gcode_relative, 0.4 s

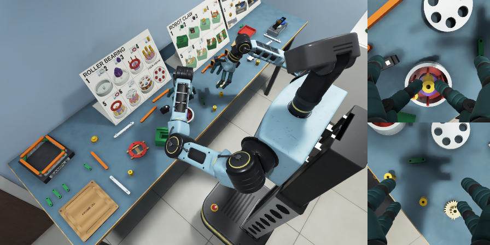R 460 -220 129, 25 32 -91, 80 -61 0, 84, tips 19 -50 131, 19 50 131, -19 49 131, -19 -49 131. L 535 -28 101, 19 -16 -97, -64 -77 0, 112, tips 19 66 131, 19 -66 131, -19 -15 130, -19 15 130. Base. Camera 40 538 1030, 35 -41 -84, -76 -65 0

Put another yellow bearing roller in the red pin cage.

T1 G91 G1 X-0.1 Y0.4 Z0.2 A0.0 B0.0 C0.0 S83.9
T2 G91 G1 X0.1 Y-1.0 Z-1.6
